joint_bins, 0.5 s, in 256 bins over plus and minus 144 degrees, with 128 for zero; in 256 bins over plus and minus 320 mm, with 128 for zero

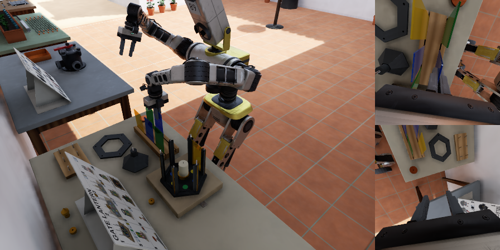R joints 143 80 -99 121 -75 105 -48, 347 -340 387, 39 0 -92, 92 0 39, 42. L joints 113 0 -115 98 -68 64 -3, 357 -57 153, 0 0 -100, -100 0 0, 2. Torso joints 356. Base. Camera 838 826 873, -47 -63 -62, -79 61 -1

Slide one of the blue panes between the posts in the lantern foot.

128 128 128 128 128 128 128 98 135 138 135 128 135 141 110 1 128 128 128 128
